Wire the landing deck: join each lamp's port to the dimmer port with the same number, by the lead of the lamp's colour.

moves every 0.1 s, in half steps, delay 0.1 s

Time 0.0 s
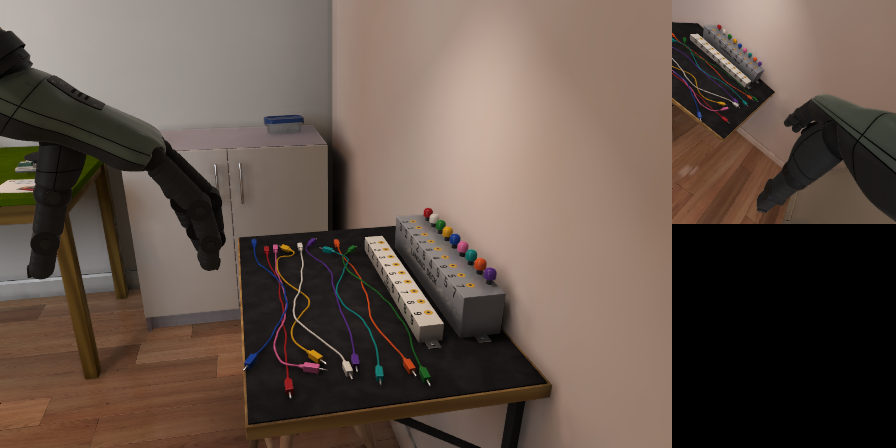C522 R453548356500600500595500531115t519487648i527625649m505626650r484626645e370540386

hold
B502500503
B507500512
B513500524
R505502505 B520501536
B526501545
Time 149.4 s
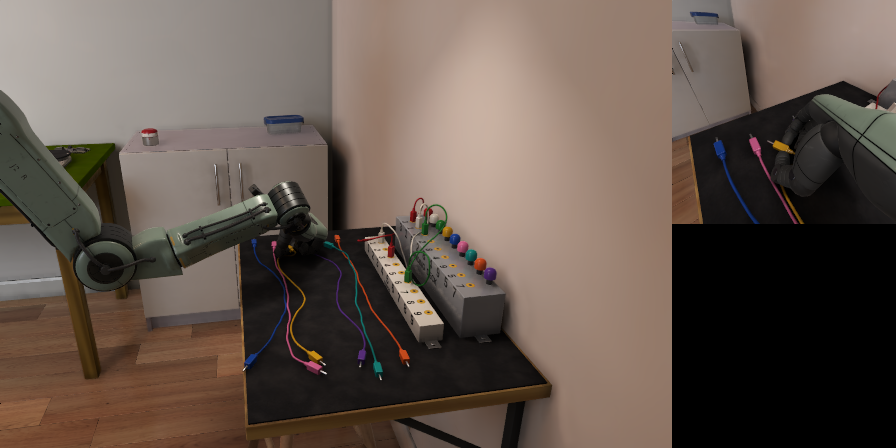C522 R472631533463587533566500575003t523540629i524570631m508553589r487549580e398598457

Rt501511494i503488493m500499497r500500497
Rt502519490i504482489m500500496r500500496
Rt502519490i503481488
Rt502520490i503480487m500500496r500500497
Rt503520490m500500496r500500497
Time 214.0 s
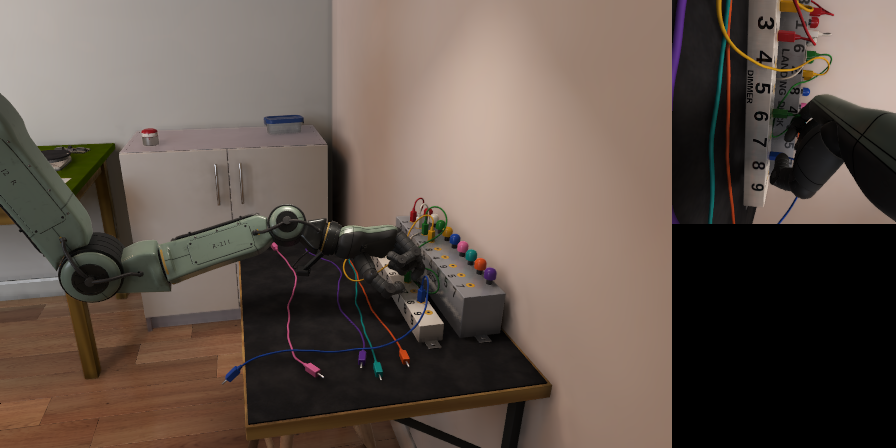C522 R534615465565550443574478564011t522536629i523580630m508552589r486549580e395600451

R431464471507518496500
R426466451509522496500
R424470442511524497500
R430476446512528495500i500499500
R436484452514530495500
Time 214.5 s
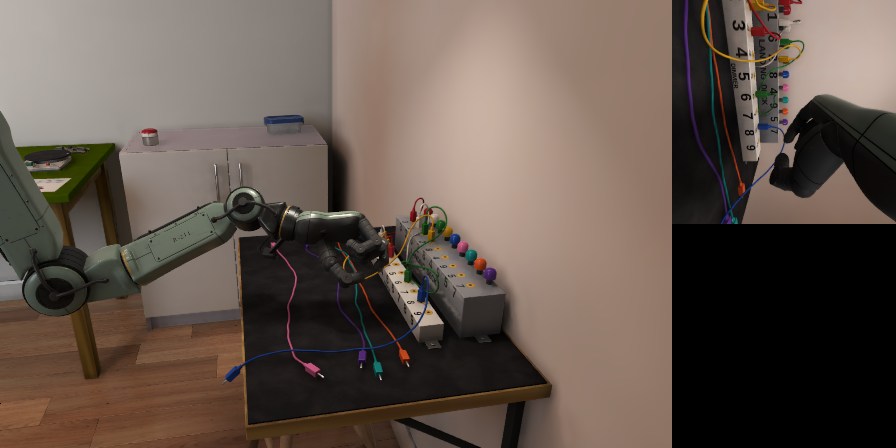C522 R514606454556554437583470548010t523536629i523577630m508552589r486549580e381605448

R444494460514532495500
R451504468514534495500
R457512474514534493500
R460514479514534493500
R462516479516536494500
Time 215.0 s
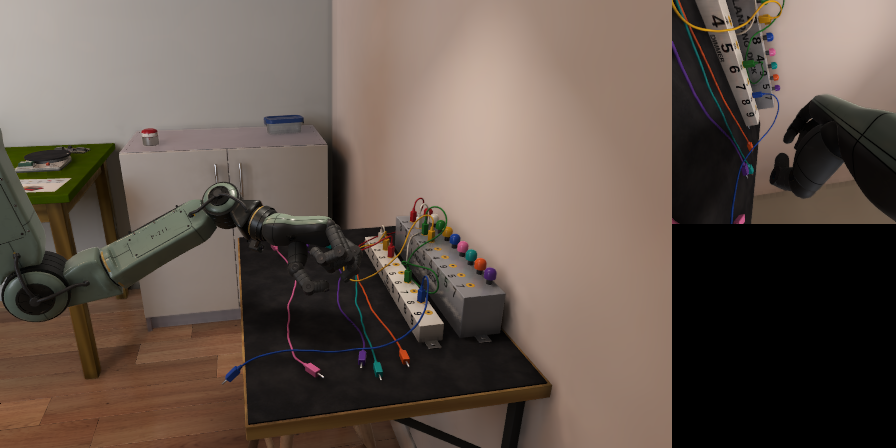C522 R498607444538561430590460513010t523536629i523577631m508552589r486549580e372607446

R462516479516536496500
R462516479516536496500
R462516479516534494500
R462516479516534494500
R463518478516536496500
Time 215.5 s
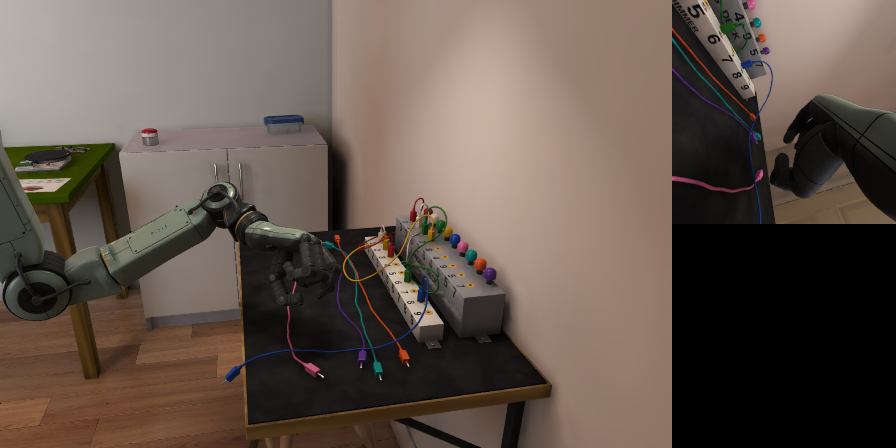C522 R487611439521570432587455481010t523536629i523577631m508552589r486549580e372607447

R463516478516536496500
R463516478516534496500
R463516478516534494500
R463516478516534494500
R461516477516534496500
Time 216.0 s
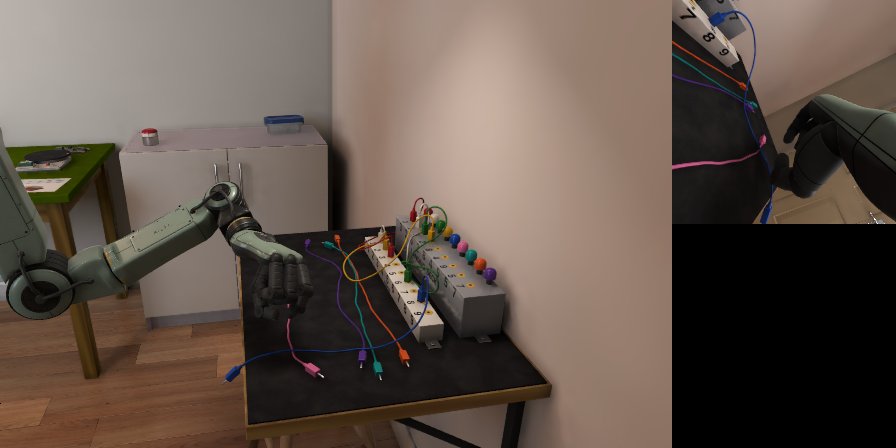C522 R476616433504580440573456447010t523536629i523577631m508552589r486549580e373606448

R461516477516534496500
R461516477518536494500
R461516477518534494500
R461516477516534496500
R464514478513532497500
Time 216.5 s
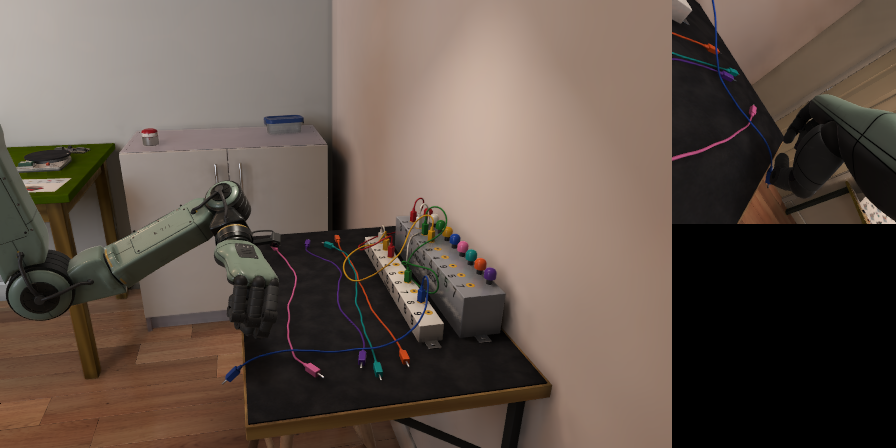C522 R464621428491589455549464420010t523536629i523577631m508552589r486549580e374606447

R479508486509520498500
hold
hold
hold
R493512494510506494500
R485524488520512489500
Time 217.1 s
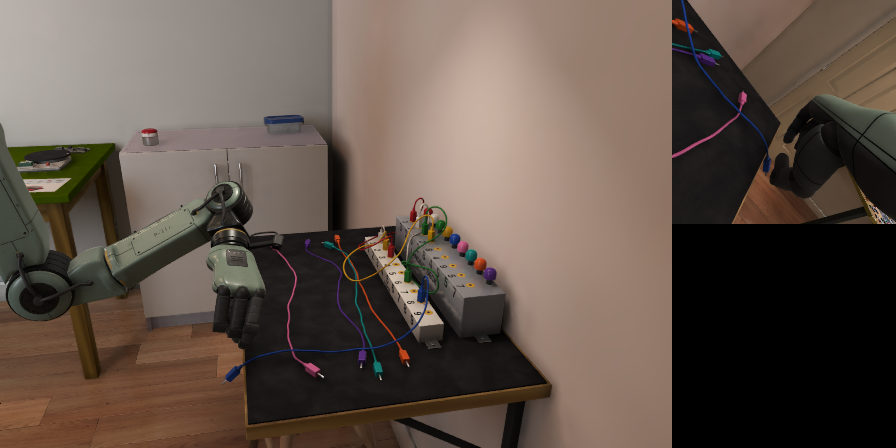C522 R460623426487591461538468413010t523536629i523577631m508552589r486549580e374606447

R483526485522516487500
R485526488520514487500
R488526491515510490500
R494522492510508492500
R499520496
